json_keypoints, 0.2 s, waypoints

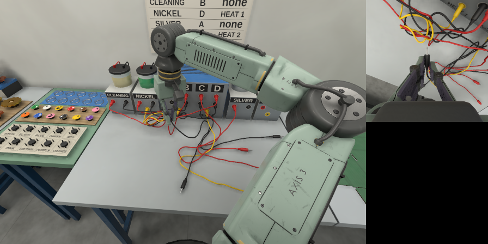R 680 77 930, -2 4 -100, 45 -89 -4, 11. Base. Camera 239 5 1301, 75 5 -66, 6 -100 0
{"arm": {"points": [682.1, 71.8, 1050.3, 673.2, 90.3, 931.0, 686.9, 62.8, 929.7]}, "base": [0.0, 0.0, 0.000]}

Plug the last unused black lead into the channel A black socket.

{"arm": {"points": [728.7, 80.8, 1059.3, 726.9, 94.3, 939.7, 732.4, 75.1, 939.1]}, "base": [0.0, -0.1, 0.000]}
